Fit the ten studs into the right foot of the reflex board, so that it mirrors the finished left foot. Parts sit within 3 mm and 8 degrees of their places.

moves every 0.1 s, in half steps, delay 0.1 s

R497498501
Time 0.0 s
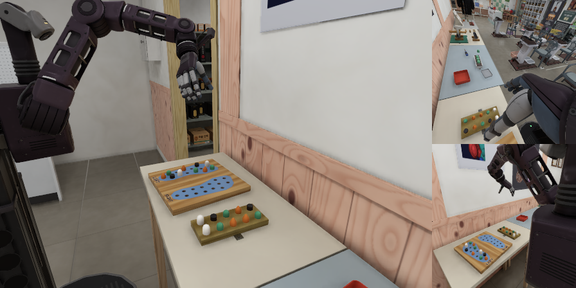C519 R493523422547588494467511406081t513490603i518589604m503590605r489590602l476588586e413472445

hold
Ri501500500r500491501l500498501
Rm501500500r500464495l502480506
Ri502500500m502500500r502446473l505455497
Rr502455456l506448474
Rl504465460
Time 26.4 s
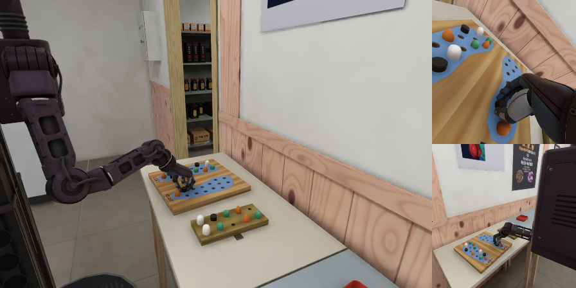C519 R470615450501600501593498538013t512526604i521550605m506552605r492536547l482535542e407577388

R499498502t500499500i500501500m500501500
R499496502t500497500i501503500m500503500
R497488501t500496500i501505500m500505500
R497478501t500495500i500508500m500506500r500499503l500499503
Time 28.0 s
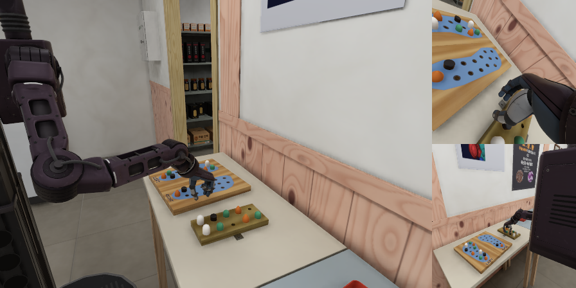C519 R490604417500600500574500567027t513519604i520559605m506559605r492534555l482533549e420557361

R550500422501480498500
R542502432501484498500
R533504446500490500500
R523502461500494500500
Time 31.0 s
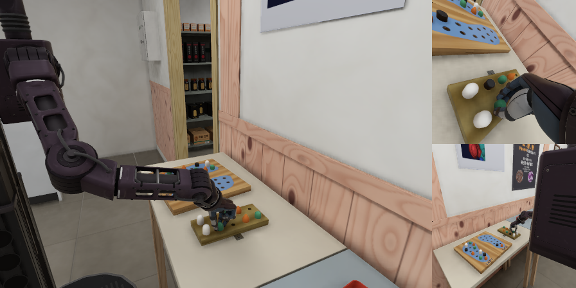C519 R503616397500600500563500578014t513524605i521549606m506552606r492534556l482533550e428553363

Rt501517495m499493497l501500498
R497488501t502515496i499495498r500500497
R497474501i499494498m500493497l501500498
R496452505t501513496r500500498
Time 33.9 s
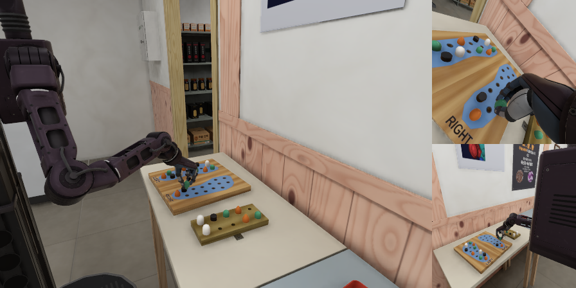C519 R473606442500600500577500564011t513527604i520549605m505552606r491536547l482535542e417567372

R499526502
R499522502
R499516502
R498516499
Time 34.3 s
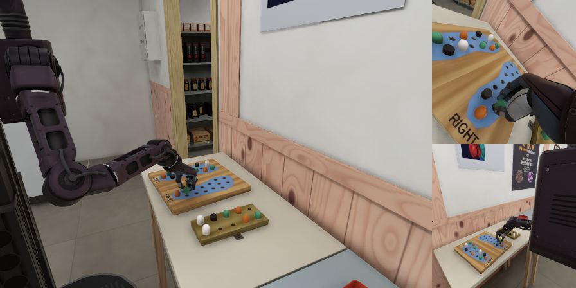C519 R473612442500600500577500564011t512527604i519549605m505552605r491536547l482535542e415568373

R498518499
R498522499
R498526499
R498526499
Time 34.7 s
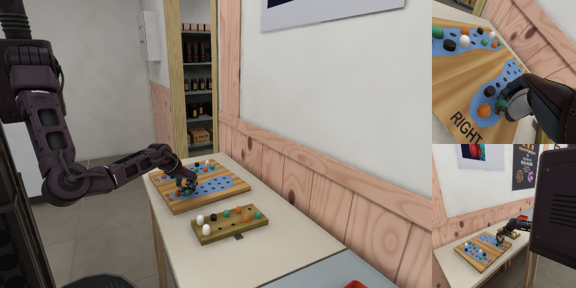C519 R473615442500600500577500564011t513527604i519549605m505552605r491536547l482535542e414569374

R497528497
R497532497t503524491m500488496
hold
hold
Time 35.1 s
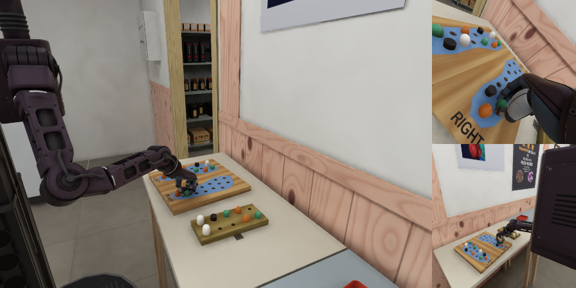C519 R473615442501600501577498564011t512527604i519548605m505552604r491536547l482535542e414569374

hold
R498518499t501512496i499495498m500494498
R500504500t499500500i500499500m500499500
R500498500t500498500i500502500m500502500
R499494502t500496500i500504500m500504500
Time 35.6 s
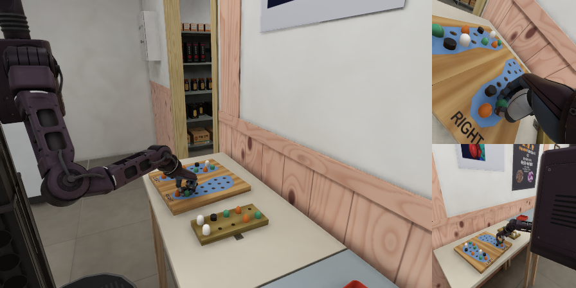C519 R473615442500600500577500564012t513526604i520549605m505552605r491536547l482535542e414569374

R497488501t500494500i500508500m500507500r500500501l500500501
R499478502i500509500m500507500r500497503l500498504
R500464500t500497500i500506500m500503500r500498505l500499503
R502452494r500499503l501499505
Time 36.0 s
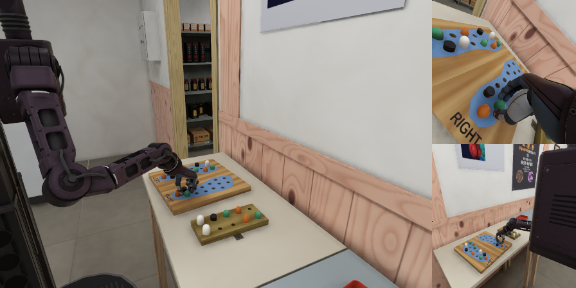C519 R473613442500600500577500564024t513521604i520556605m505559605r492535548l482534544e415568373

R508458477500496500500r500500502
R515470459500492500500r500500502l501499503
R523486436500490500500l500499502
R529496421500486500500r500500502
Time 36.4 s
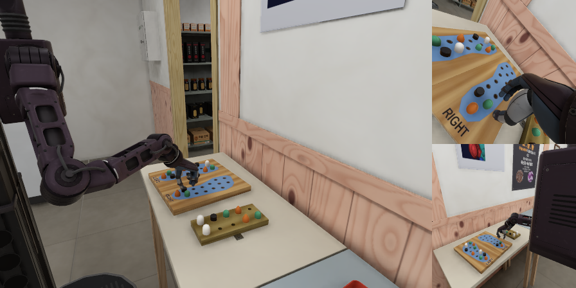C519 R475605437500600500575500566027t512520604i520559605m505559605r492534552l482533548e418563368

R532500412500484500500r500500502l500500501
R533500410500486500500e509436446
R532498414500488500500r500500502e508442456
R528498423500490500500
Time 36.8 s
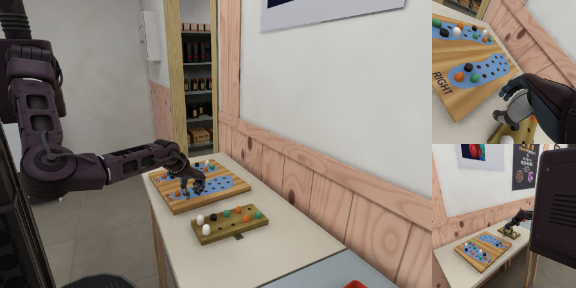C519 R482604419500600500568500573027t512520604i520559605m505559605r492534554l482533550e420551355

R524500441498492499500
R517500459
R509500476
R502500490500500500500
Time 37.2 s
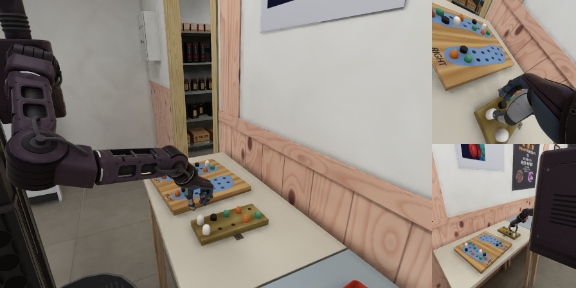C519 R487604405500600500564500577027t512520604i520559605m505559605r492534555l482533550e421542350

R499500497
hold
hold
hold
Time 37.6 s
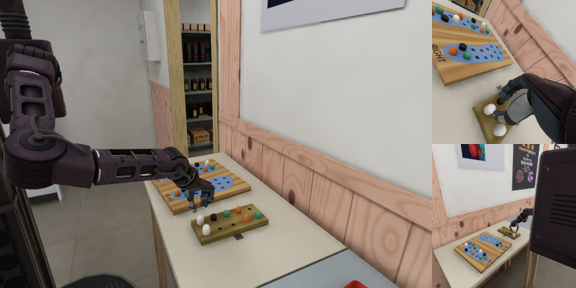C519 R488604403500600500564500577027t512520604i520559605m505559605r492534555l482533550e421542349

R499510502
R499522502
R499534502
R501538503
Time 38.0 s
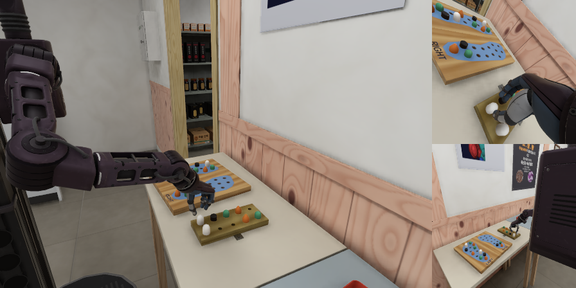C519 R488608403500600500563500577027t512520604i520559605m505559605r492534555l482533550e421544351

R499534502
R499526504t500504500i500497500m500496500
R499516502
R499508502i500496500m500496500
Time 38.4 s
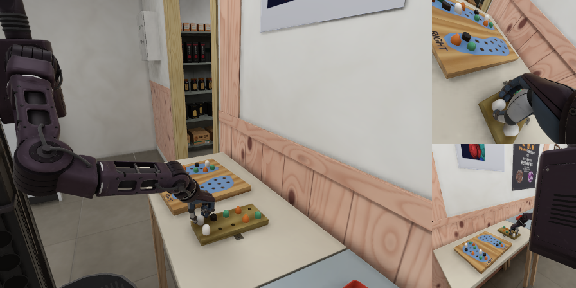C519 R488614404500600500563500577024t513521604i520558605m505558605r492534555l482533550e421547353

Rt500504500i500497500m500496500
Ri500497500m500496500
Rt500503500i500497500m500496500
Rt500498500i500496500m500501500
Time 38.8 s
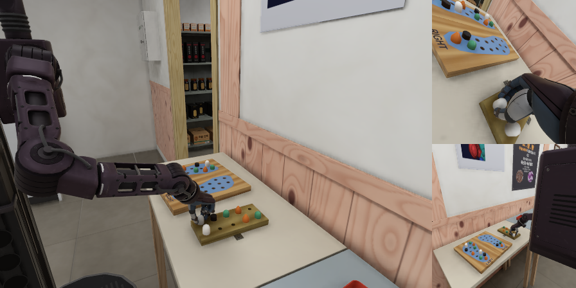C519 R488615404500600500564500577017t513524604i520554605m505554605r492534555l482533550e421548353

Ri500498500
Rt501507498m500497498r500500499
Rt501513497i500498499m500494498r500500497l501500498
R499488502t501511498i500499499m500495499
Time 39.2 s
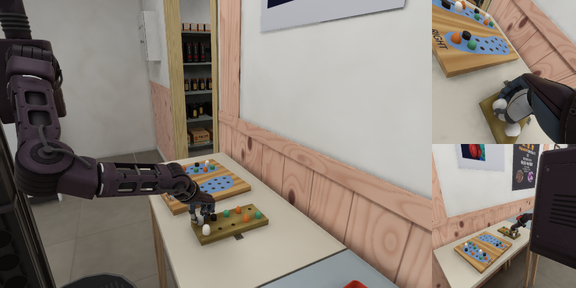C519 R488615404500600500564500577017t513524604i520553605m505553605r492534555l482533550e421548353

R499474502i499497499m500495499
R498452506t500510497i499495498m500494497r500500498l501500498
R496438511t501511497i499494498m500493497r500500498
R493448530500498500500t501512496i499493498m500492497r500500498l500500498
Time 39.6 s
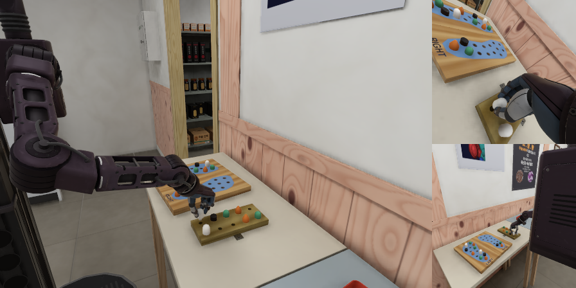C519 R488606404500600500564500577015t513526604i520553605m505553605r492534552l483533547e421543350

R490464550500496500500r500500498l500500498
R487482570500494500500t501513496r500500498
R483492586500494500500r500500498l500500498
R480498595500494500500t501514496r500501498l500501498
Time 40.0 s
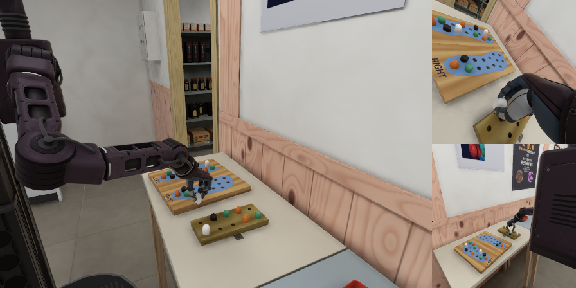C519 R486601415500600500561500579014t513526604i520553605m505553605r492533550l482533545e423544352

R479500597502494501500
R481500599502492501500m500492497
R479502597500492500500t501515495i499493498r500501499l500501499
R483504587500494500500
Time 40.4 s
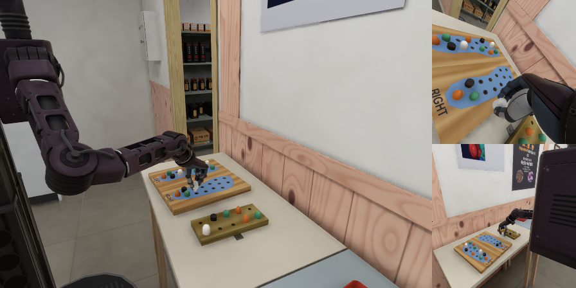C519 R482601435500600500557500582014t513526604i520553605m505553605r492534548l482534543e427553363

R484504577500496500500
R485504563
R488504545t501516495m499491496r499501499l500501500
R492502527
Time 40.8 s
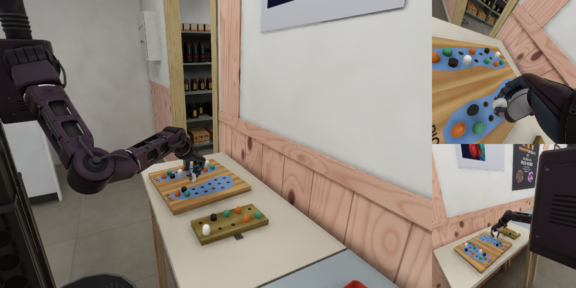C519 R479602450500600500555500583014t513526604i520553605m505553605r492535547l482535543e429561375

hold
R499500504t501516494i498492497
hold
hold
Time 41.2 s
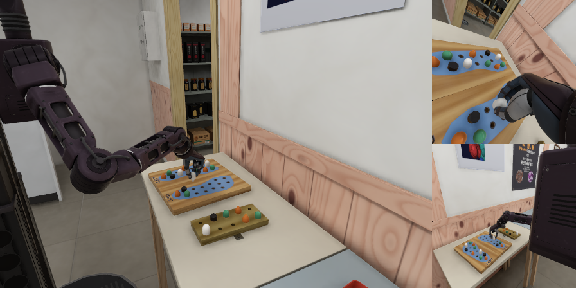C519 R478603453500600500555500583014t513526604i520553605m504552605r491536547l482535543e430562377

hold
R497508501t502524490i499488496m500487494
R497518501t502525490
R497528501i498487496m500486494
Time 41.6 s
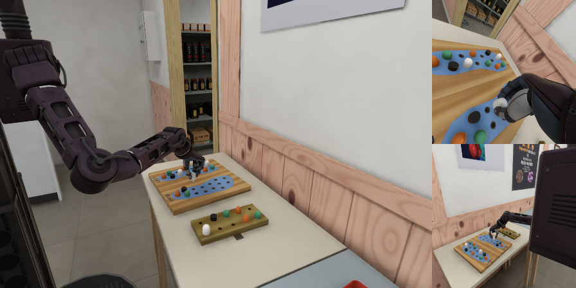C519 R478604453500600500555500583013t513527604i520552605m504552605r491536547l482535543e429562378

R497530501
R497528501t502525489
R497522501t502526489i498488495
R498516499
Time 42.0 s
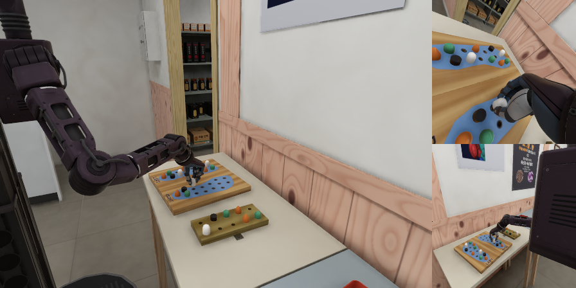C519 R478610453500600500555500583013t513526604i520552605m505552605r491536547l482535543e428564379

R499514502
R499518502
R498524499
R498526499
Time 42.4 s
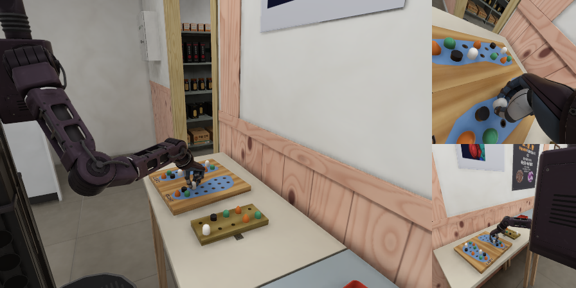C519 R478613453500600500555500583013t513526604i520552605m505552605r491536547l482535543e427565379

R498526499
R498530499
R498532499
R499528497
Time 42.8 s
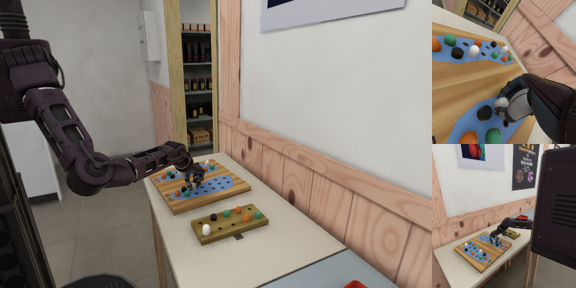C519 R478615453501600501555499583013t513526604i520551604m505552605r491536547l482535543e427565380

hold
hold
R498514499t501514495i499495498m500493497
R497504501t499500500i500499500m500499500
R499498502t500498500i500502500m500502500
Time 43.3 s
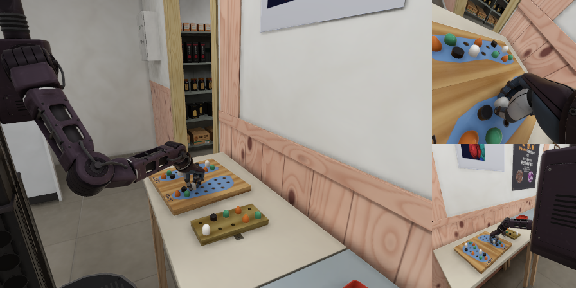C519 R478615453500600501555499583013t513526604i521552604m504552605r491536547l482535543e427565380

R499496502t500496500i500504500m500504500
R497488501t500495500i500506500m500506500r500500501l500500501
R497476501t500495500i499507501m501506500r501497503l501498504
R501462498t500497500i499503501m501503500r500498505l500499503
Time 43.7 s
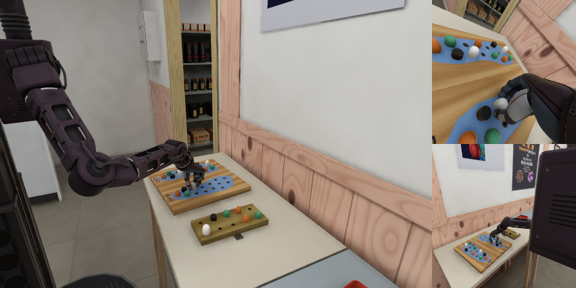C519 R478614453500600500555500583023t512521604i521557604m504557605r491536547l481535543e427565379

R506452496t500499500r500499503l501498505
R519458483500502500500r500500502l500500503
R534470470500506500500r500501503
R551486453500508500500l500500501
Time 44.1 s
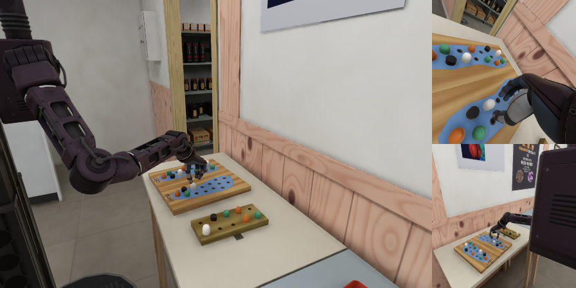C519 R481605450500600500556500583027t512519604i520559605m505559605r492534551l482534548e429562377

R566494441500510500500r500500504l500500501e514480484
R574498433500512500500r500500502
R576500432500514500500
R577500430498514499500
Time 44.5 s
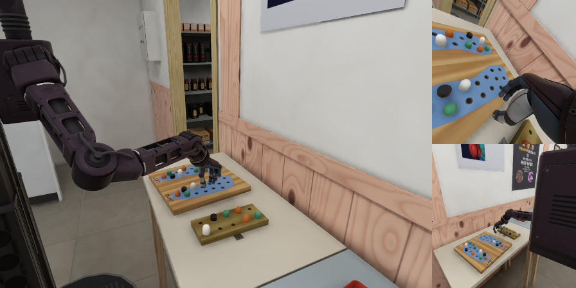C519 R495604437500600500562500578027t512519604i520558605m505559605r492534555l482534549e433558374

R574502433499512497500
R568504436501510498500
R562504442500508500500
R548504456498506499500
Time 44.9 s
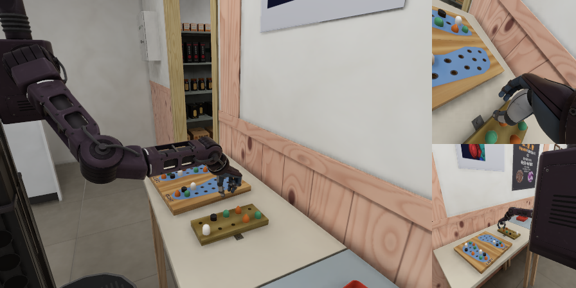C519 R511605423500600501569500573027t512519604i520558605m505559605r492534555l482534549e437553374

R532504471
R519502483
R507500492
R501500496
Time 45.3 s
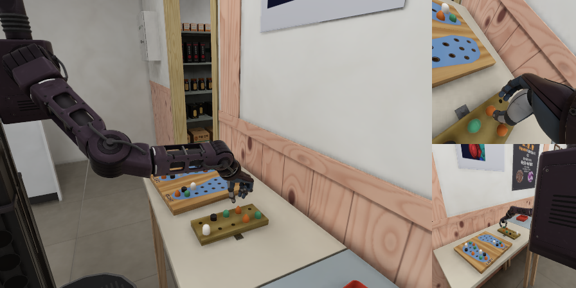C519 R518606417500600500570500572027t512519604i520558605m505559605r492534555l482534549e441551377

hold
hold
hold
R497510501
R496522499
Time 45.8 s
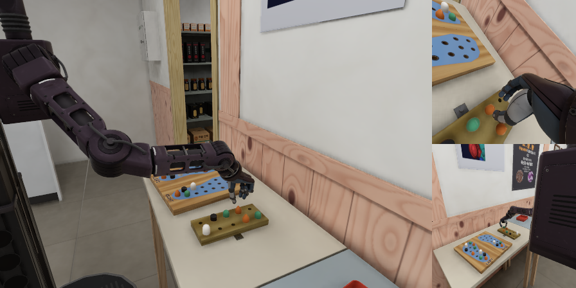C519 R518606417500600500570500572027t512519604i520558605m505559605r492534555l482534549e441551378

R498532499
R497536501
R497532503
R497524501t500504500i500495500m500496500l501499501
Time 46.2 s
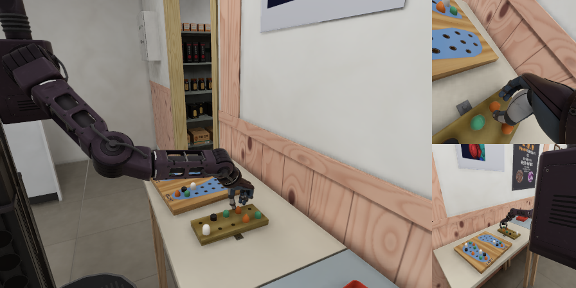C519 R518612417500600500570500571027t512519604i520558605m505559605r492534555l482534549e441553380

R497514501
R497506501t500504500i500495500m500496500
R497502501t500504500i500495500m500496500
Ri500495500m500496500
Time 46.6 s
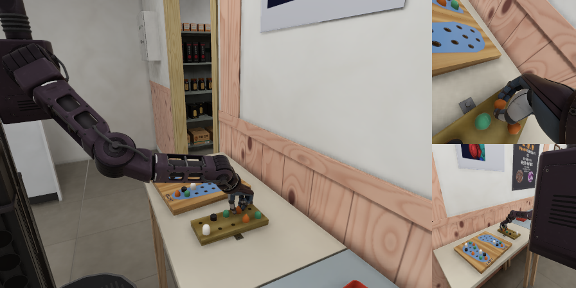C519 R518616417500600500570500571019t512523604i520554605m505555605r492534555l482533550e441554382

Rt500499500i500497500m500496500
Rt501506499i500498499m500498499
Rt502513496i499495498m500496498r500500498l500500498
Rt502519494i499493497m499494497
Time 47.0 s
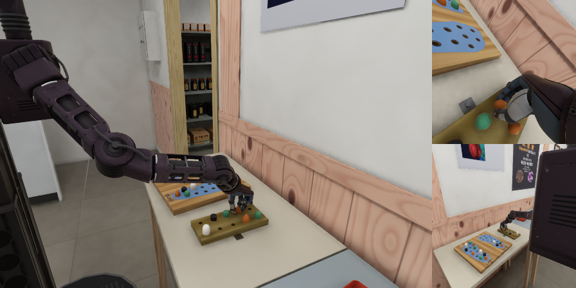C519 R518616417500600500570500571016t513524604i520551605m505553605r492534555l482533550e441554382

R498498499r500500497
R499488502i498491497m499492497l501500498
R497474501r500500498
R494452504r500500498l501500498
